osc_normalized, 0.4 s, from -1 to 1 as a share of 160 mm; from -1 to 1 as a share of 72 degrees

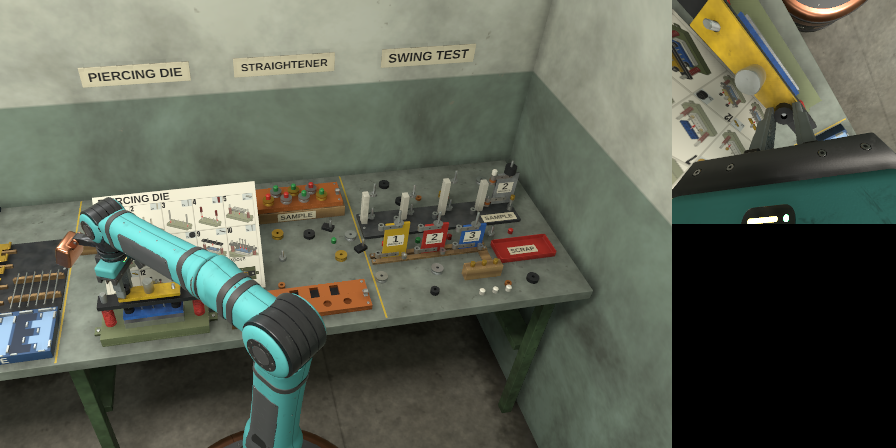R 396 313 151, 0 0 -100, -94 34 0, 24. Base. Camera -685 -33 1300, 74 -12 -67, -13 -99 3

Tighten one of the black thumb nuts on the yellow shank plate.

[0.002, -0.003, -0.001, 0.001, 0.004, -0.668, 0.79, 0.000, 0.000, 0.000]
